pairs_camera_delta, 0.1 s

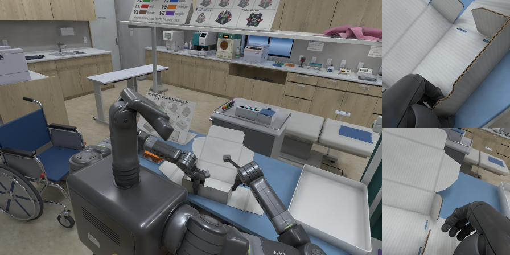R 203 254 988, -29 72 63, 59 -39 71, 45, tips 15 16 124, 21 77 125, 4 77 125, -13 78 122, -28 80 110. L 26 318 1086, -15 95 29, -60 15 -78, 0, tips 16 -43 122, 20 -57 124, 4 -54 123, -12 -52 119, -28 -56 109. Base. Camera 788, 4 -89 -45

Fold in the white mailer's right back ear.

R: position x=+32 y=-4 z=+27 rotation rx=-0.2 ry=-6.3 rz=-2.6 grip=-9 thumb thumb_x=+1 thumb_y=+10 thumb_z=-1 index index_x=+0 index_y=-5 index_z=+0 middle middle_x=+0 middle_y=-2 middle_z=+0 ring ring_x=+0 ring_y=-6 ring_z=+0 little little_x=+0 little_y=-6 little_z=+0 | L: position x=-2 y=+6 z=+2 rotation rx=-0.4 ry=-0.2 rz=+0.7 thumb thumb_x=+1 thumb_y=-29 thumb_z=-16 index index_x=+1 index_y=+17 index_z=-7 middle middle_x=+0 middle_y=+5 middle_z=-3 ring ring_x=+0 ring_y=+0 ring_z=+0 little little_x=+0 little_y=+0 little_z=+0 | base forward=+0 left=+0 turn_left=+0.0
